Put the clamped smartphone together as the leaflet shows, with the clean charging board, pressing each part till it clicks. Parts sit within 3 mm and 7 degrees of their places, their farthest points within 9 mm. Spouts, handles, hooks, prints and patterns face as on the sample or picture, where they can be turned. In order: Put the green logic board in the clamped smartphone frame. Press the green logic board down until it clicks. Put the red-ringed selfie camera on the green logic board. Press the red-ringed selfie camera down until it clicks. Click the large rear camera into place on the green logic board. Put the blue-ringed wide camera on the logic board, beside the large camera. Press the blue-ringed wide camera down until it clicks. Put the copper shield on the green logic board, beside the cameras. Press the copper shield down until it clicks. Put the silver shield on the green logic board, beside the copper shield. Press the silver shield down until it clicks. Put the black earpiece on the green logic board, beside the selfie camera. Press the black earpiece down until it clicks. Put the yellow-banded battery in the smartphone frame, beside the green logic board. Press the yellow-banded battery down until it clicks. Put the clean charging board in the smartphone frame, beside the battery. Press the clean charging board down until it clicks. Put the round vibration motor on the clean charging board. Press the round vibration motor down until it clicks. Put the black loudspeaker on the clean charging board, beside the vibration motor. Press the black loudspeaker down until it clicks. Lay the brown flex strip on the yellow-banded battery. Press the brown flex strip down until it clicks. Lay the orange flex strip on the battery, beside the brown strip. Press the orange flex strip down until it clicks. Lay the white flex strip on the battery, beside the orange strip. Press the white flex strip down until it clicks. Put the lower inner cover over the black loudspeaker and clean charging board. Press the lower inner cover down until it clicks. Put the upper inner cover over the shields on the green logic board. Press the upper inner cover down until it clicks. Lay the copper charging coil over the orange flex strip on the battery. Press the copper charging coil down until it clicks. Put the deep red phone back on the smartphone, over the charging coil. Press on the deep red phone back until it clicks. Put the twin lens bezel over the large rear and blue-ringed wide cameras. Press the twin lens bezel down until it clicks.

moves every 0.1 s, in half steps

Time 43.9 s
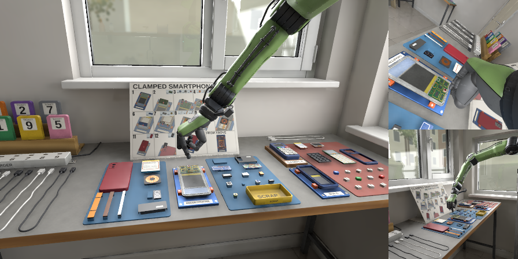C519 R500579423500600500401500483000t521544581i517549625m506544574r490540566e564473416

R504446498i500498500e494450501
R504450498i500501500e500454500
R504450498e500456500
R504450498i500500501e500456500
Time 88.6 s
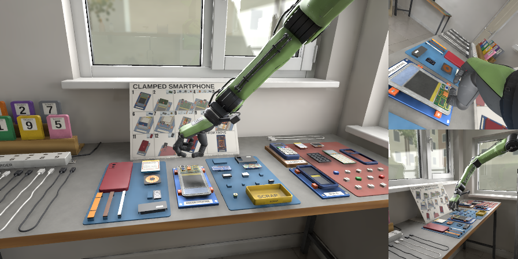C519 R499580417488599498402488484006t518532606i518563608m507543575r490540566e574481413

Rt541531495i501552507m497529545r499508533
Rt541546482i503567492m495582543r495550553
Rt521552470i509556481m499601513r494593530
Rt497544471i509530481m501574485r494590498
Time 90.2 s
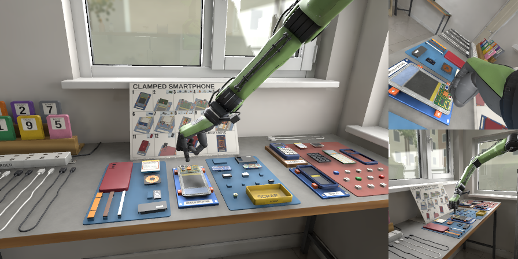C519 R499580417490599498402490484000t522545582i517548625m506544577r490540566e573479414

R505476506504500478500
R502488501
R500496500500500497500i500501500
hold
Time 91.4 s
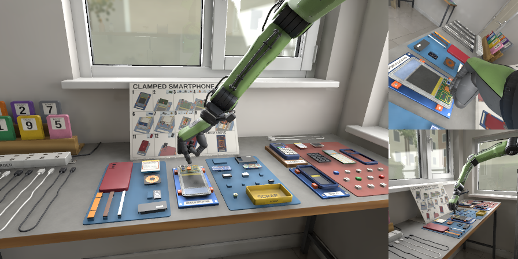C519 R500584419500600500401500484000t521544581i518548624m507544574r490540566e566478416

R498522499e497522500
Ri499503501
Ri499504502
hold
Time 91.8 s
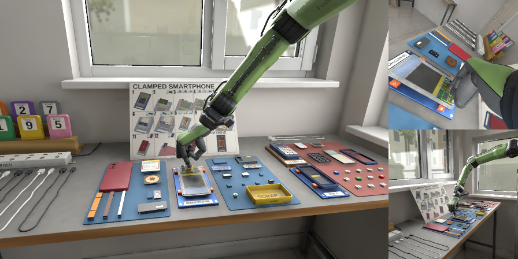C519 R500586418500600500401500484000t521544581i518546624m507544574r490540566e566481416

Ri499503501
Ri499503501
R504502501
R504492501e503488500
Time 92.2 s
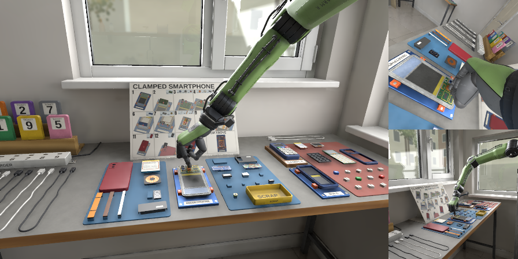C519 R500586418500600500401500484000t521544581i517547624m507544574r490540566e566481416

R504478501i499503501e503474500
R503460500i500501500e497460500
R501448498e492448501
R501442498i500499500e489444502
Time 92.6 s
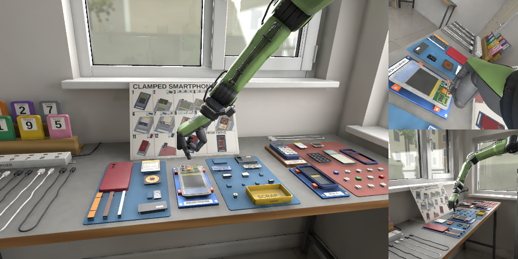C519 R500579419500600499401500484000t521544581i517548624m507544574r490540566e566473416

R501446498e492448501
R503448500e494450501
R506448499e497452500
R506448499e497454500
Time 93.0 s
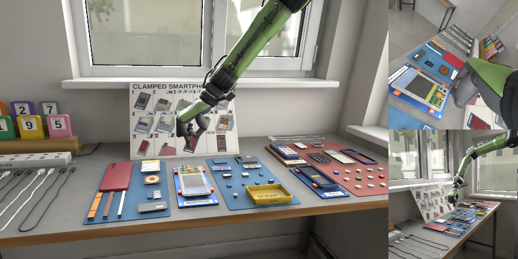C519 R500567419501600499401501483000t521544580i517548625m507544574r490540566e564462417

R504450498e500456500
R504450498e500456500
R504450498e500456500
R504454498e503458500
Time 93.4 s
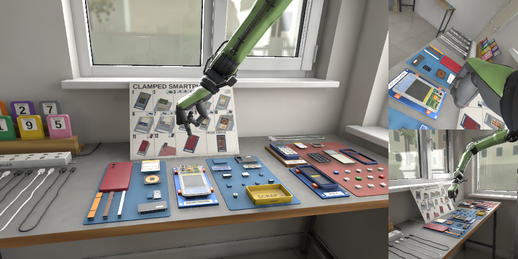C519 R500557419501600499401501483000t521544580i517548625m507544574r490540566e565452416

R504462498e511466498
R504476498e508480499
hold
hold
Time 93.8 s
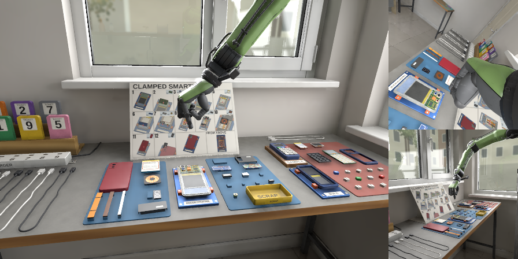C519 R501553418500600500401500484000t521544580i517548625m507544574r490540566e566447416

hold
hold
hold
Rt500500501i500502501
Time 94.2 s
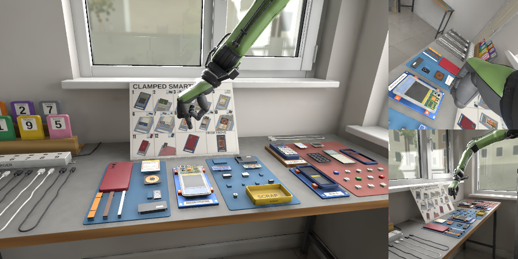C519 R500553418500600500401500484000t521544581i517548625m507544574r490540566e566447416

Rt499499513i498514503
Rt497486535i497534504
Rt495459541i498549500
Rt495448527i499545496
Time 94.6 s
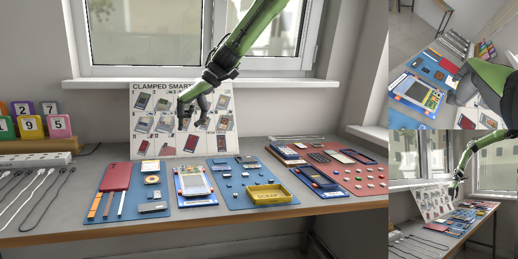C519 R500553418500600500401500484032t517519622i515587628m507544574r490540566e566447416

Ri501527495
Rt499480498
Rt500493498
hold
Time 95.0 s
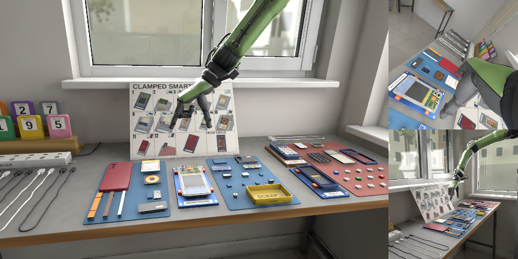C519 R500553418500600500401500484071t515489623i515606624m507544574r490540566e566447416

R503502500t500510501i500494502
R513510500t500515501i500488502
R524520498t500515497i500488501
R537528497500500503500t500511491i500489496
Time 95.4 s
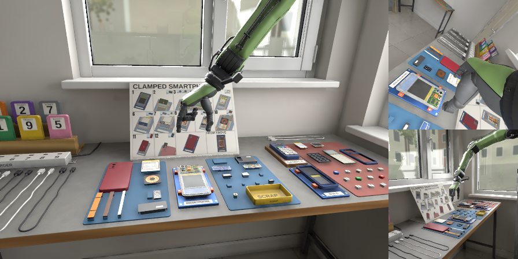C519 R504556418499600500401499484048t515505623i516593626m507544574r490540566e568449416

R544532495t501512483i500490490
R546534495t501509486i501487483
R546534495499500502500t501512491i501489486
R545534496t501511497i501490492
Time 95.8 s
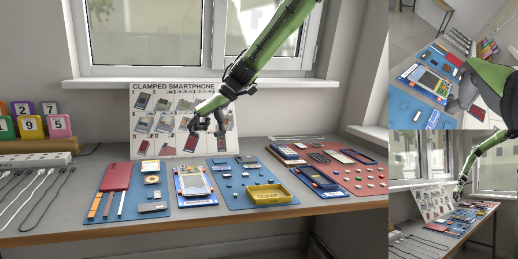C519 R514564417498600499401498484026t517519607i517576608m507544574r490540566e577456413

R545534496500500503500t501511499i501490498
R547534497500500503500t500504500i500495500
R548532496499500504500t499498500i500495500
R548532496t499497500
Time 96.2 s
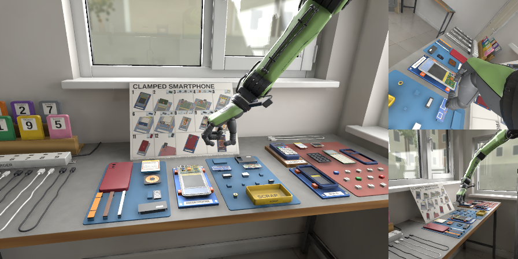C519 R522570417496600499401495484016t517525607i517569608m507544574r490540566e585463409

R548530496t500501500
R548530496500502503500t501504500
R548530496t500501500i500499500
R548528496499500502500t500502499i500496499m500500498r500500498
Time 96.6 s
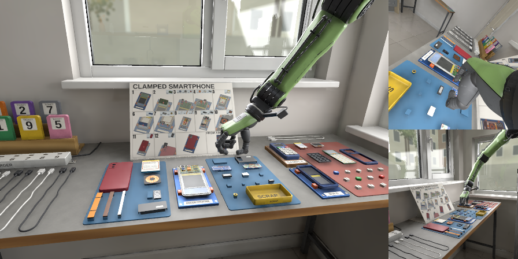C519 R533577416494600499401494485014t517526607i517567607m507544574r490540566e592469404

R548528496499500502500t500500499i500499500m499500500r501500500
R545526496500500503500t500503499i500498499m500500499r500500499
R538518496500500503500t501501501i500502501m500500501r500500501
R530512497
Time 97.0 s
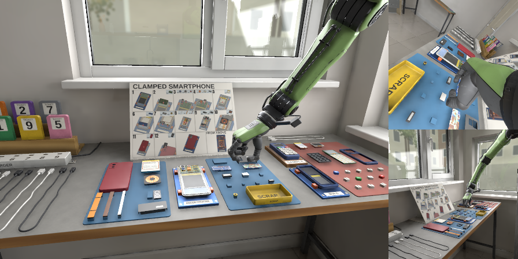C519 R543583415492600499402492484012t517528606i518565607m506544574r490540566e596474400

R521508498
R508504499499500502500
hold
R500500500500500500500
hold
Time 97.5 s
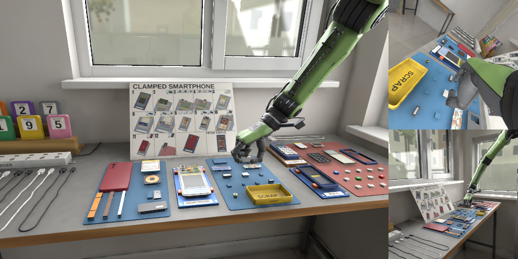C519 R545584415491600498402491484012t518528607i518566608m506544574r490540566e597475399

R500502500
R498514499e500514500
R498530499e500532500
R500544500e498544499
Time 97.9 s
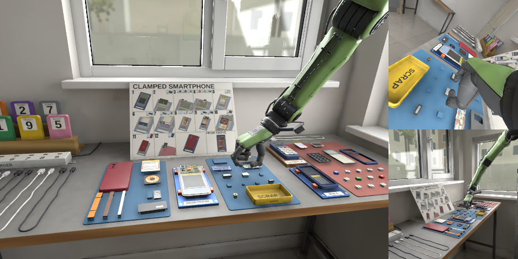C519 R545588415491600498402491484012t518528607i518566608m506544574r490540566e597478399

R499546502e500546500
R499536502e500538500
R500518500e500520500
hold
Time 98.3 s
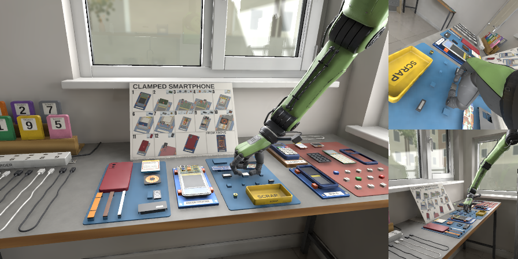C519 R545595415491600498402491484012t518528607i518566608m506544574r490540566e597486399

hold
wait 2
Rt500502500i500498500
Rt499505500i500495500
Ri500495500
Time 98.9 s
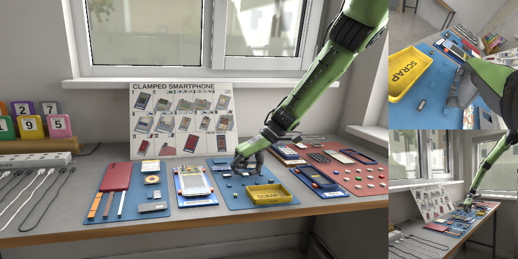C519 R545594415491600498402491484011t518529607i518565608m506544574r490540566e597486399

Rt500503500i501495500
Rt500498499i500499499
Rt501500498i501497498m500500499r500500499
Rt501503497i501495497m500500497r500500497
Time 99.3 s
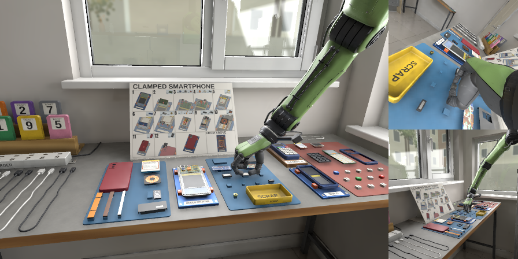C519 R545594415491600498402491484007t517531607i518562608m506544574r490540566e597486399

hold
Rm500500497r500500497
Ri501495498m500500497r500500497
Rm500500497
